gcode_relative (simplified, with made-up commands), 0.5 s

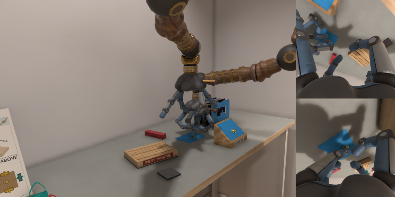R 617 -75 15, -6 39 -92, -10 91 39, 5, tips 0 10 173, 34 0 132, 0 34 132, -34 0 132. L 569 39 158, 2 -2 -100, -92 39 -3, 36, tips 0 27 163, 145 0 159, 0 -28 163, -146 0 157. Base. Camera 91 937 432, 61 -77 -19, -79 -61 -5

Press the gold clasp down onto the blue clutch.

T1 G91 G1 X2.4 Y-8.8 Z52.0 A0.0 B0.0 C0.0 S18.9
T1 M100 (thumb) 0.0 -1.3 0.5
T2 G91 G1 X0.7 Y-0.2 Z-0.2 A0.0 B0.0 C0.0 S59.9
T2 M100 (thumb) 0.0 12.3 8.3
T2 M100 (middle) 0.0 -11.3 8.0
